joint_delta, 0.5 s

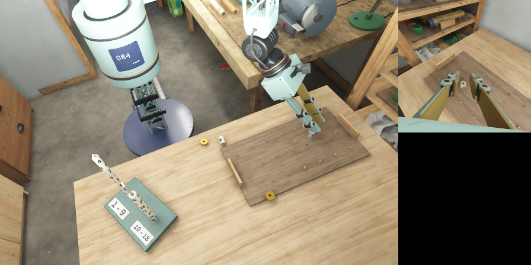R joints -37 58 118 0 -38 0, 730 528 91, 53 40 -75, 60 -80 0, 33. Torso joints 240. Camera 1100 46 805, -57 12 -81, 36 93 -12

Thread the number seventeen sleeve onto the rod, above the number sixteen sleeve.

R500537487500476500500
